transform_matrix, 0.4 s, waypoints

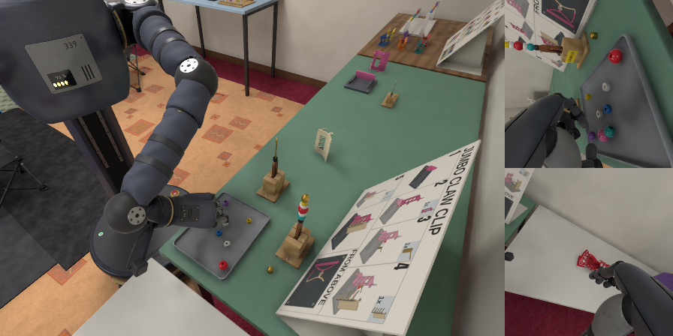R 477 -294 384, 0 0 -100, 100 0 0, 96, tips 15 -12 123, 21 106 124, 4 106 125, -13 107 122, -28 104 102. L 532 101 42, -49 43 -76, -69 -72 3, 13, tips 17 -27 106, 17 -67 108, 6 -44 74, -10 -40 66, -21 -39 59. Base. Camera 903 -51 584, -56 44 -70, 63 77 -1
right matrix: 0.000 1.000 -0.001 0.477 1.000 0.000 0.000 -0.294 0.000 -0.001 -1.000 0.384; gripper: 0.096; thumb: 0.015 -0.012 0.123; index: 0.021 0.106 0.124; middle: 0.004 0.106 0.125; ring: -0.013 0.107 0.122; little: -0.028 0.104 0.102
left matrix: 0.536 -0.691 -0.486 0.532 -0.540 -0.723 0.432 0.101 -0.649 0.031 -0.760 0.042; gripper: 0.013; thumb: 0.017 -0.027 0.106; index: 0.017 -0.067 0.108; middle: 0.006 -0.044 0.074; ring: -0.010 -0.040 0.066; little: -0.021 -0.039 0.059
base: 0.000 0.000 0.000

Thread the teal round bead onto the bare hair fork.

left matrix: 0.569 -0.629 -0.529 0.532 -0.459 -0.777 0.430 0.100 -0.682 -0.002 -0.731 0.006; gripper: 0.014; ring: -0.010 -0.040 0.065; little: -0.021 -0.039 0.060
